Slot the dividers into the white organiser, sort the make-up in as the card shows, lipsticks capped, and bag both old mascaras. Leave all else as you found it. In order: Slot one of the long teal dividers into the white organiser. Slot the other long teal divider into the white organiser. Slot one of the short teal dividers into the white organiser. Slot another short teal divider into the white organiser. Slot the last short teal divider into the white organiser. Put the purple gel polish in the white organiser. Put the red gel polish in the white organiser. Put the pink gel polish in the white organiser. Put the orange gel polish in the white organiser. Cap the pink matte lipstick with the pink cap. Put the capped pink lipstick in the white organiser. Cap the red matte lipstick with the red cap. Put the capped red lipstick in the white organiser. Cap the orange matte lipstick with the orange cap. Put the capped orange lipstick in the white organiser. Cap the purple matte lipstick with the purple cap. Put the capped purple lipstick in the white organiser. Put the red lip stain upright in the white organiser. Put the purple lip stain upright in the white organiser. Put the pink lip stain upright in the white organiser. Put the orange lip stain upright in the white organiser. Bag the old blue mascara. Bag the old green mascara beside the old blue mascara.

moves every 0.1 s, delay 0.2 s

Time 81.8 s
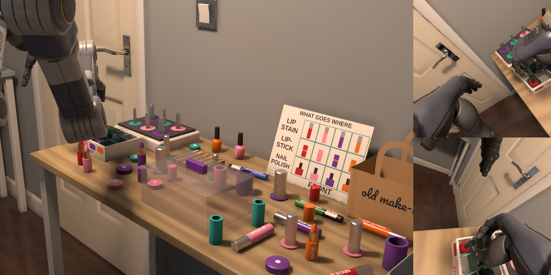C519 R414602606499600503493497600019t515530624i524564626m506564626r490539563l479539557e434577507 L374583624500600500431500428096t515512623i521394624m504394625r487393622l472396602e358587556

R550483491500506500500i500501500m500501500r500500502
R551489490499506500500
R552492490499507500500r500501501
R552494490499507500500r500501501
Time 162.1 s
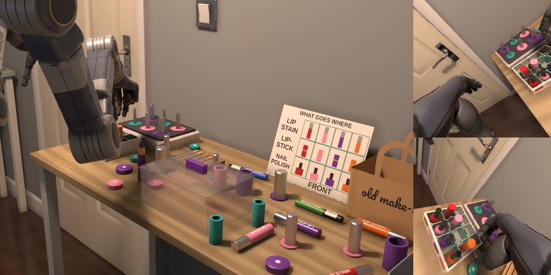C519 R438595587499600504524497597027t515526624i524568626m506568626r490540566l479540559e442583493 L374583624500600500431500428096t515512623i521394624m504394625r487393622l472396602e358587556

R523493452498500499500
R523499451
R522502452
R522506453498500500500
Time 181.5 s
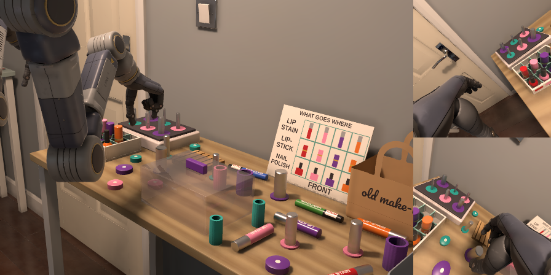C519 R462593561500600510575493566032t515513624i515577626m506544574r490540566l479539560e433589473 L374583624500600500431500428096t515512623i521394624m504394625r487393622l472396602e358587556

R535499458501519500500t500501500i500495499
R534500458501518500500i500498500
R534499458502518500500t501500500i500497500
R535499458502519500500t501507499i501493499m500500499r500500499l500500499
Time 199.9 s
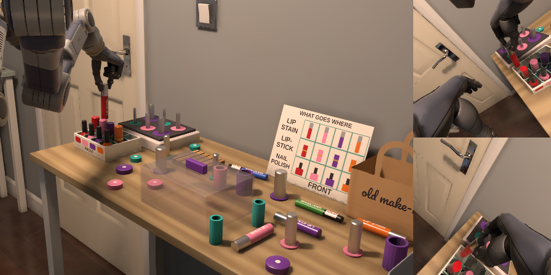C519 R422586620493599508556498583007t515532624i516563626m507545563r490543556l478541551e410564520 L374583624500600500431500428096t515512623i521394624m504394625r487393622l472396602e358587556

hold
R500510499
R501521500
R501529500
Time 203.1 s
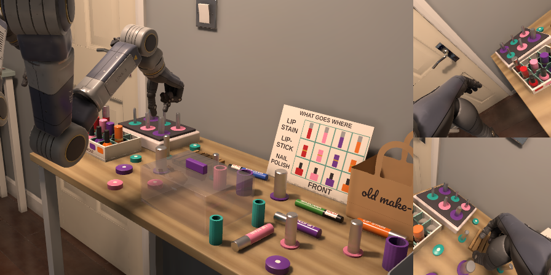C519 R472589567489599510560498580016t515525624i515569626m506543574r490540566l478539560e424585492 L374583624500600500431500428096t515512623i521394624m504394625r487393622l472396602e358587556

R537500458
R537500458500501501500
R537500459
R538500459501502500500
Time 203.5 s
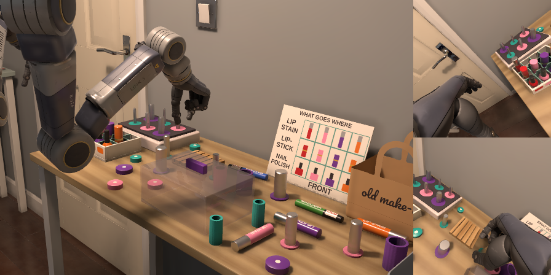C519 R489590549488599511562499579016t515525624i515569626m506543574r490540566l478539560e429585490 L374583624500600500431500428096t515512623i521394624m504394625r487393622l472396602e358587556

R538501459e517495511
R537502458500501501500
R537502459500501501500
R537503459
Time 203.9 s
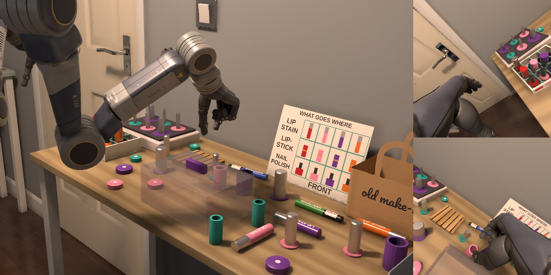C519 R506590532487598512563499577016t515525624i515569626m506543574r490540566l478539560e436584494 L374583624500600500431500428096t515512623i521394624m504394625r487393622l472396602e358587556

R537504458500501500500
R537506458500502501500
R536508459
R536510460500501500500e533487497
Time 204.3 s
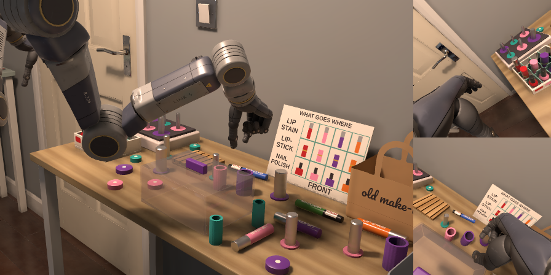C519 R525593511485598513565500576016t515525624i515569626m506543574r490540566l478539560e450579496 L374583624500600500431500428096t515512623i521394624m504394625r487393622l472396602e358587556

R536513460500502500500e532487494
R534517462e531488488
R530525465500501500500e525491485
R525530471500501500500
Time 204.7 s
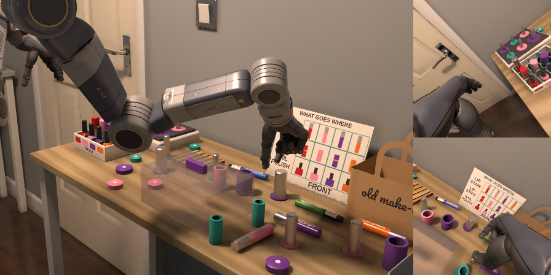C519 R539598497485598514566500575016t515525624i515569626m506543574r490540566l478539560e465574493 L374583624500600500430500428096t515512623i521394624m504394625r487393622l472396602e358587556

R516528482
R507522492
R501512498
hold
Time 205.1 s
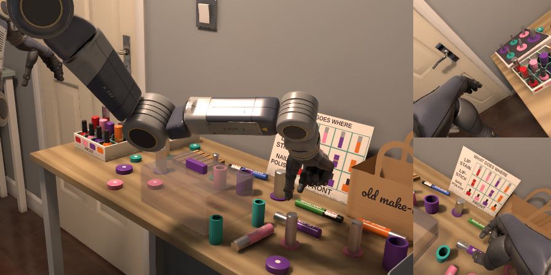C519 R547610488484598514567500575016t515525624i515569626m506543574r490540566l478539560e471572488 L374583624500600500431500428096t515512623i521394624m504394625r487393622l472396602e358587556

hold
hold
hold
hold
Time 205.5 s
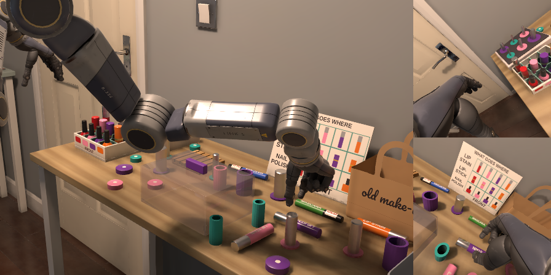C519 R547611488485598514567500574016t515525624i515569626m506543574r490540566l478539560e470572488 L374583624500600500431500428096t515512623i521394624m504394625r487393622l472396602e358587556

R498500500
R498500501
R498499501
hold
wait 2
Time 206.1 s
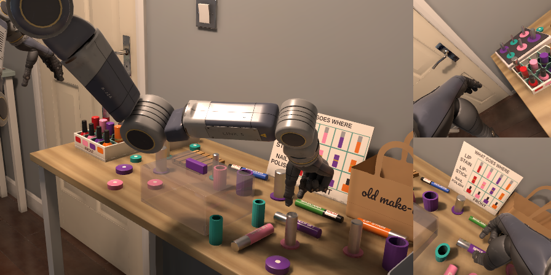C519 R546612488485598514567500574016t515525624i515569626m506543574r490540566l478539560e470573488 L374583624500600500431500428096t515512623i521394624m504394625r487393622l472396602e358587556

R494508505
R489517512
R487523516
R487525515500499500500
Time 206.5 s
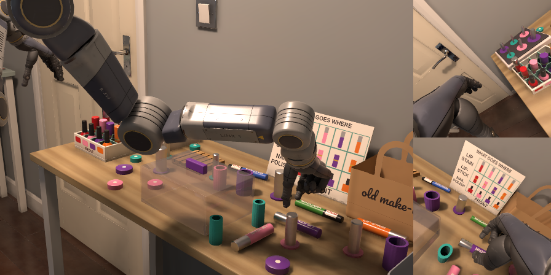C519 R544615491485598514567500574016t515525624i515569626m506543574r490540566l478539560e466575488 L374583624500600500431500428096t515512623i521394624m504394625r487393622l472396602e358587556

R492523509
R497518502t500505500i500495500
R499511499i500494500
Rt500505500i500494500
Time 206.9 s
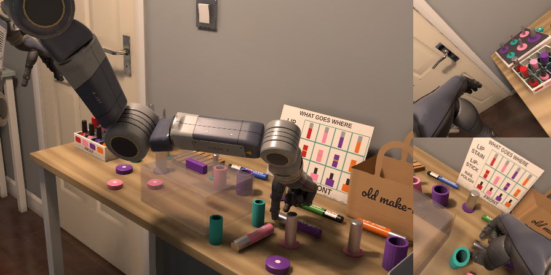C519 R541626495484598513566500575013t515527625i515567626m506543574r490540566l478539560e462578488 L374583624500600500431500428096t515512623i521394624m504394625r487393622l472396602e358587556

R499500500t500505500i500493500
Rt500499500i500496500
Rt500501499i500497499r500500499l500501499
Rt500501499i500498499m500500499
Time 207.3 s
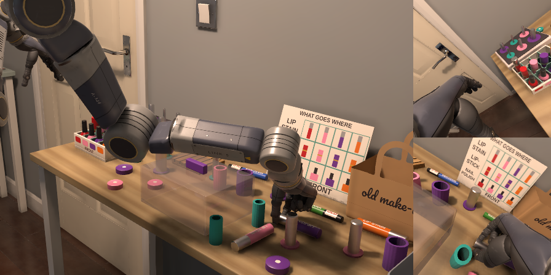C519 R541627495484598514566500575009t515529625i515563626m506543574r490540566l478539560e461578488 L374583624500600500431500428096t515512623i521394624m504394625r487393622l472396602e358587556

Ri500499499
R500498499r500500499l501500499
R500494499499500498500
R500488499497500496500
R499480500495500494500
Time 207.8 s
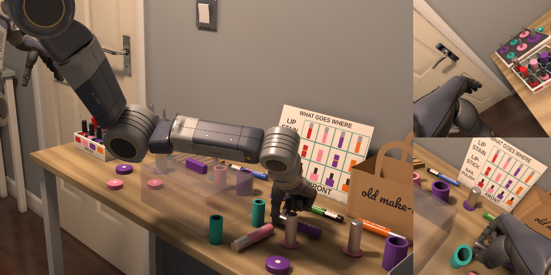C519 R541626495485598513566500575010t515528624i515562626m506543573r490540565l479539559e461578488 L374583624500600500431500428096t515512623i521394624m504394625r487393622l472396602e358587556

R499472499493500492500
R500466499492500490500e491501507
R500463499491500490500
R500464499491500490500
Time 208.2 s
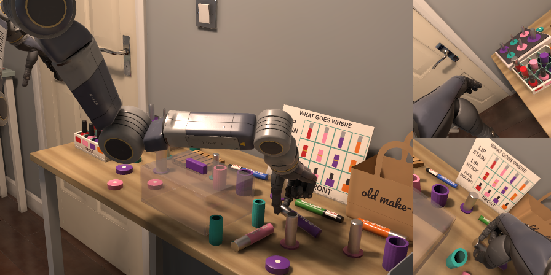C519 R542616494495600505566500575009t515528624i515562626m506543573r490540565l479539558e457579490 L374583624500600500431500428096t515512623i521394624m504394625r487393622l472396602e358587556

R500468498491500491500
R500476498493500493500
R500483499496500495500
R500491500
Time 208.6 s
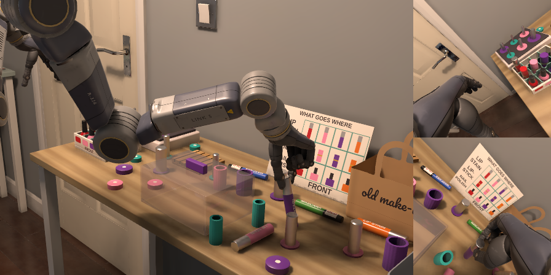C519 R542602494510599491566500575009t515528624i515562626m506543573r490540565l479539558e454580491 L374583624500600500431500428096t515512623i521394624m504394625r487393622l472396602e358587556

hold
R500500499500500500500
hold
hold
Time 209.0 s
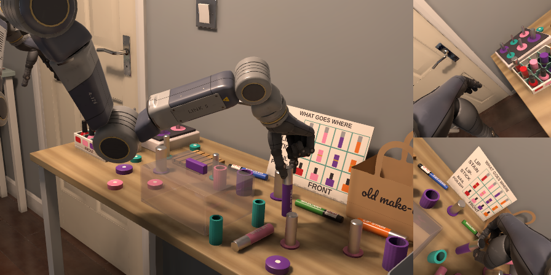C519 R543599494513599489566500575009t515528624i515562626m506543573r490540565l479539558e454580492 L374583624500600500431500428096t515512623i521394624m504394625r487393622l472396602e358587556

hold
R499488499t501507499i501496499m500500498r500500499l500500499
R498475500t501510498i501493498m500500497r500500497l500500497
R496462503i501492498
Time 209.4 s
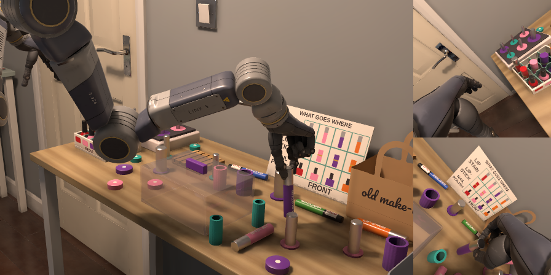C519 R543597493513599489566500575009t515529624i516562626m506543573r490540564l479539558e455579492 L374583624500600500431500428096t515512623i521394624m504394625r487393622l472396602e358587556

R492454508t501509498i501491498m500500497r500500497
R482456518m500500497r500500497l501501498e508489516
R472464528501500501500m500500497l501501498
R466473534502500502500m500500497r500500497l501501498
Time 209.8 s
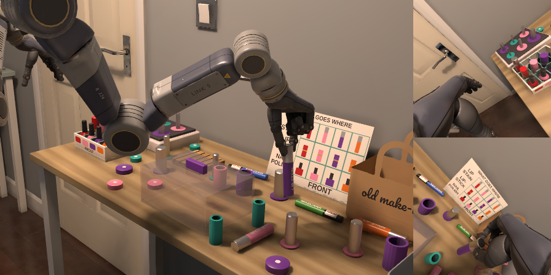C519 R540581496513598489566499575008t515530624i516562626m506544570r490540561l479539555e460575497 L374583624500600500431500428096t515512623i521394624m504394625r487393622l472396602e358587556

R464481537502501502500m500500497r500501497l500500498
R462488539
R462491539502500501500m500500497l500501498
R462494539502500502500
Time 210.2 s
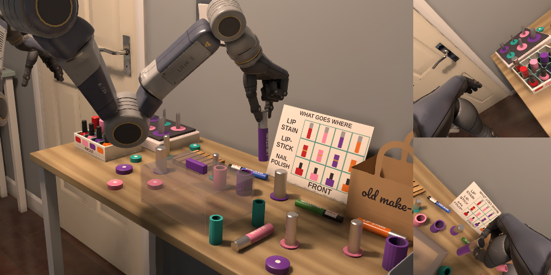C519 R526571512512599491567499574008t515530624i516562626m506544566r491540558l479540553e453576502 L374583624500600500431500428096t515512623i521394624m504394625r487393622l472396602e358587556

R462496540502500502500m500501498r499501499l500501499e475504507
R462498540e475504506
R462499540502500501500e477504503
R462500539502501502500r500502499
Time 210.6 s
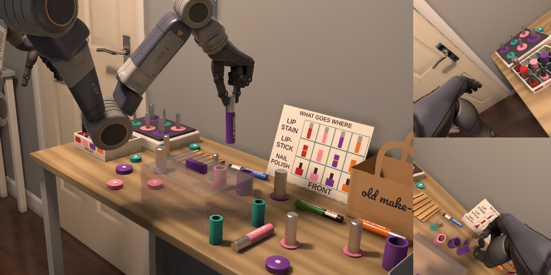C519 R509569530510599493567498574008t515530624i516562626m506544564r490541557l479541551e442578504 L374583624500600500431500428096t515512623i521394624m504394625r487393622l472396602e358587556

R462499539502501502500
R462499540502500502500
R462500540502500501500
R462500539502500501500
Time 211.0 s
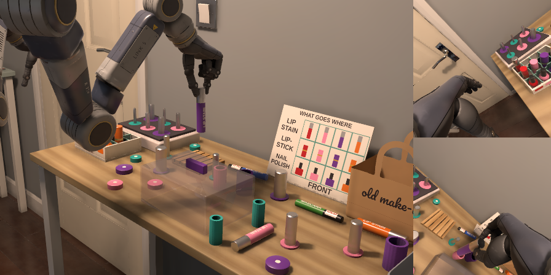C519 R492568548508600496568498573008t515530624i516562626m506545563r490543556l478541551e433579505 L374583624500600500431500428096t515512623i521394624m504394625r487393622l472396602e358587556

R462499539502500502500
R462499539502500502500
R462500539502500501500e484493510
R463501539502501501500e483492511
